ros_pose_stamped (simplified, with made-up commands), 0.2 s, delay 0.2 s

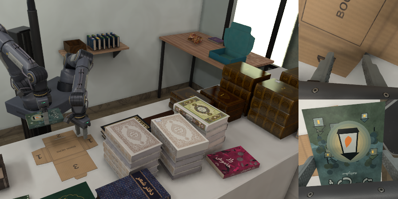R 348 -353 946, 0 0 -100, -83 55 0, 110. L 467 -224 793, 1 3 -100, -98 18 0, 48. Base. Camera 1304 -1157 1717, -37 79 -49, 89 45 5
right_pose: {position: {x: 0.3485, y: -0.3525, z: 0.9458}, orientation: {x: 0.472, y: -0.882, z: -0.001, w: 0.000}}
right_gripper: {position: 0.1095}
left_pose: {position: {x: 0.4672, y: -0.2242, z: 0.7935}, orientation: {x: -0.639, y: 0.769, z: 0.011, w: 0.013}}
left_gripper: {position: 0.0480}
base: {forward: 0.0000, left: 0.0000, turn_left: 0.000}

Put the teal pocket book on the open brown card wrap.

right_pose: {position: {x: 0.4229, y: -0.3447, z: 0.8787}, orientation: {x: 0.486, y: -0.874, z: 0.002, w: 0.000}}
right_gripper: {position: 0.1000}
left_pose: {position: {x: 0.5228, y: -0.1935, z: 0.8013}, orientation: {x: -0.663, y: 0.746, z: 0.038, w: 0.043}}
left_gripper: {position: 0.0007}
base: {forward: 0.0000, left: 0.0001, turn_left: 0.000}
